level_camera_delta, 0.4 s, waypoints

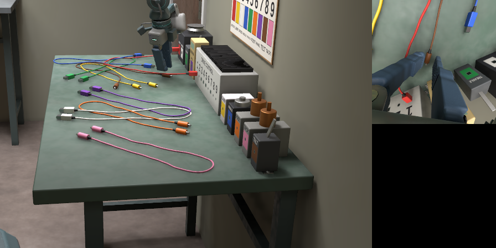R -49 476 1785, 12 96 25, 39 -28 88, 22. Base. Camera 520, 1 36 93, 100 -4 0

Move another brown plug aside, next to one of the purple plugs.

R501532504502500499500 B500501500
